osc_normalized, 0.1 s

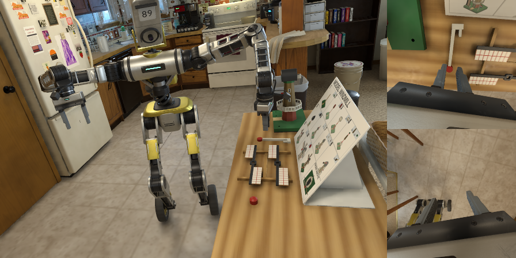R 423 -298 231, 15 9 -98, 21 -98 -5, 70. L 377 476 74, 0 0 -100, 91 -41 0, 24. Base. Camera 1442 244 624, -90 -7 -43, 0 99 -16

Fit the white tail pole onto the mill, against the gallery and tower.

[0.000, 0.000, 0.000, 0.000, 0.000, 0.000, -0.28, 0.001, 0.026, -0.047, -0.004, 0.002, 0.050, 0.60, 0.000, 0.000, 0.000]
